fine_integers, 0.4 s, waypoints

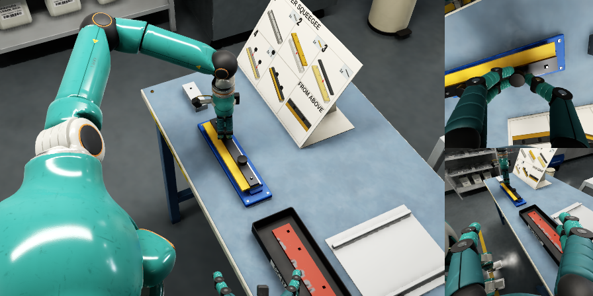R 335 -46 242, 24 86 -45, 96 -26 2, 126, tips 0 -75 146, 12 74 147, -12 74 147. L 392 481 73, 1 -2 -100, 13 99 -2, 17, tips 0 17 145, 12 -16 146, -12 -19 146. Base. Camera 178 -421 1120, 14 62 -77, 98 -22 1
33485,-4648,24233,-17789,-13735,-11086,12610,0,-7488,14559,1152,7363,14674,-1152,7362,14674,39161,48052,7251,2050,31256,-267,1734,0,1690,14512,1151,-1571,14638,-1152,-1937,14562,0,0,0

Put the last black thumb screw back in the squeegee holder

33481,-4606,24253,-17791,-13736,-11084,12610,0,-7487,14560,1152,7360,14675,-1152,7360,14675,39455,48295,7138,15258,27305,-231,228,0,640,14154,1151,-875,14438,-1152,-881,14206,0,2,1
